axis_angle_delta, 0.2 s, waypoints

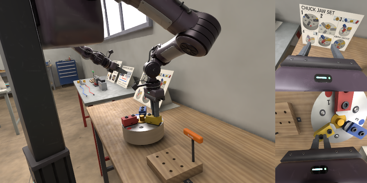R 341 -109 920, 0 0 -100, 31 95 0, 15. L 540 374 1060, 81 -15 -57, -18 -98 0, 70. Base. Camera -198 -628 1232, 63 73 -26, 74 -67 -10

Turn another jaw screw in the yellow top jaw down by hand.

right position: 0.0 0.0 0.0; rotation: -0.07 0.11 -0.99 0.6; gripper: 3.0
left position: 0.0 0.0 0.0
base: 0.0 0.0 0.0
